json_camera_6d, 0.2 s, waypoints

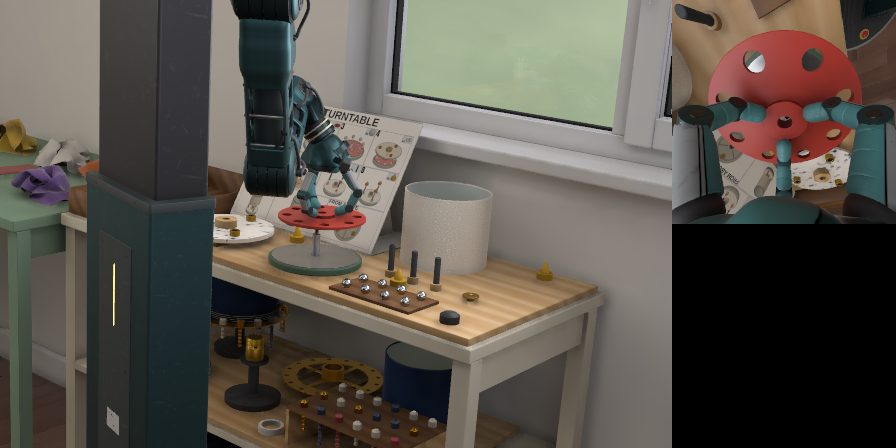R -26 -20 2231, -5 97 25, -100 -7 7, 46, tips 0 -31 137, 28 16 137, -27 16 137. Base. Camera 1449, 6 -97 -25
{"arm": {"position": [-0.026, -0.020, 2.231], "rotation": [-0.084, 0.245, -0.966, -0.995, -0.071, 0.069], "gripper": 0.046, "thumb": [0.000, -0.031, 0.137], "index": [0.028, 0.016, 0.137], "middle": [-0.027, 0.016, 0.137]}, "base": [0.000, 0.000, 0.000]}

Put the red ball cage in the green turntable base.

{"arm": {"position": [-0.036, -0.014, 2.243], "rotation": [-0.096, 0.248, -0.964, -0.994, -0.077, 0.079], "gripper": 0.032, "thumb": [0.000, -0.024, 0.134], "index": [0.018, 0.010, 0.132], "middle": [-0.016, 0.009, 0.131]}, "base": [0.000, 0.000, 0.001]}
